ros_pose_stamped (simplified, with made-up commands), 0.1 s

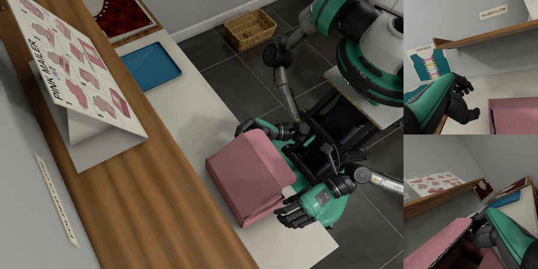R 476 -95 918, 99 7 -14, 11 -94 33, 0, tips 17 41 124, 22 56 126, 4 51 124, -12 46 120, -28 51 109. L 526 172 969, 52 -34 -79, -85 -29 -43, 43, tips 15 -18 124, 21 -76 125, 4 -76 125, -13 -77 121, -27 -79 110. Base. Camera 893 297 1884, -28 -43 -86, -84 54 1
right_pose: {position: {x: 0.4760, y: -0.0946, z: 0.9184}, orientation: {x: 0.740, y: 0.152, z: 0.649, w: 0.088}}
right_gripper: {position: 0.0000}
right_thumb: {thumb_x: 0.0169, thumb_y: 0.0412, thumb_z: 0.1244}
right_index: {index_x: 0.0223, index_y: 0.0564, index_z: 0.1263}
right_middle: {middle_x: 0.0044, middle_y: 0.0515, middle_z: 0.1236}
right_ring: {ring_x: -0.0119, ring_y: 0.0463, ring_z: 0.1202}
right_little: {little_x: -0.0277, little_y: 0.0510, little_z: 0.1090}
left_pose: {position: {x: 0.5255, y: 0.1719, z: 0.9692}, orientation: {x: -0.736, y: 0.593, z: -0.325, w: 0.032}}
left_gripper: {position: 0.0431}
left_thumb: {thumb_x: 0.0150, thumb_y: -0.0180, thumb_z: 0.1241}
left_index: {index_x: 0.0211, index_y: -0.0761, index_z: 0.1253}
left_middle: {middle_x: 0.0040, middle_y: -0.0760, middle_z: 0.1249}
left_ring: {ring_x: -0.0127, ring_y: -0.0768, ring_z: 0.1214}
left_little: {little_x: -0.0273, little_y: -0.0787, little_z: 0.1096}
base: {forward: 0.0000, left: 0.0000, turn_left: 0.000}

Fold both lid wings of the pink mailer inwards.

right_pose: {position: {x: 0.4766, y: -0.0954, z: 0.9160}, orientation: {x: 0.742, y: 0.155, z: 0.646, w: 0.089}}
right_thumb: {thumb_x: 0.0120, thumb_y: 0.0589, thumb_z: 0.1169}
right_index: {index_x: 0.0202, index_y: 0.0402, index_z: 0.1193}
right_middle: {middle_x: 0.0045, middle_y: 0.0495, middle_z: 0.1225}
right_ring: {ring_x: -0.0116, ring_y: 0.0464, ring_z: 0.1209}
right_little: {little_x: -0.0278, little_y: 0.0509, little_z: 0.1090}
left_pose: {position: {x: 0.5276, y: 0.1617, z: 0.9867}, orientation: {x: -0.711, y: 0.673, z: -0.201, w: 0.031}}
left_gripper: {position: 0.0437}
left_thumb: {thumb_x: 0.0150, thumb_y: -0.0169, thumb_z: 0.1240}
left_index: {index_x: 0.0211, index_y: -0.0765, index_z: 0.1254}
left_ring: {ring_x: -0.0129, ring_y: -0.0769, ring_z: 0.1213}
left_little: {little_x: -0.0273, little_y: -0.0788, little_z: 0.1096}
base: {forward: -0.0001, left: -0.0001, turn_left: 0.000}
